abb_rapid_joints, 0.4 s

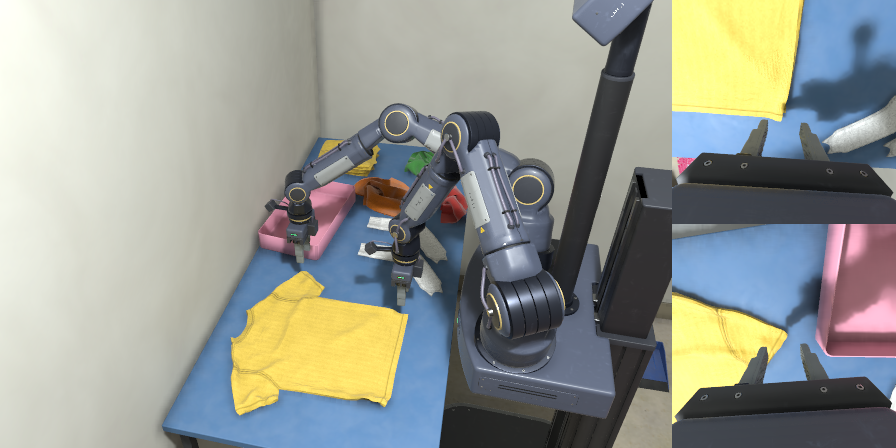R joints 5 71 8 56 -34 57 18, 631 -182 82, 0 0 -100, 0 -100 0, 46. L joints -64 70 -26 105 27 25 25, 327 -83 82, 0 0 -100, 1 -100 0, 45. Torso joints 591. Base. Camera 163 1032 1159, 23 -76 -60, -96 -27 -3
T_ROB_R: MoveAbsJ [4.5,71.3,8.5,55.8,-33.7,57.5,17.8], vmax, fine, tool0;
T_ROB_R: g_MoveTo 45.9;
T_ROB_L: MoveAbsJ [-63.8,70.2,-25.6,105.3,27.1,25.4,25.0], vmax, fine, tool0;
T_ROB_L: g_MoveTo 45.2;
Set_torso [591.0];
Set_base [0.0,0.0,0.0];

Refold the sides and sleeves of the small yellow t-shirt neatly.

T_ROB_R: MoveAbsJ [5.0,73.3,8.1,55.0,-33.8,56.1,17.7], vmax, fine, tool0;
T_ROB_L: MoveAbsJ [-62.3,72.7,-24.4,104.4,27.5,23.3,24.6], vmax, fine, tool0;
Set_base [0.0,0.1,0.0];
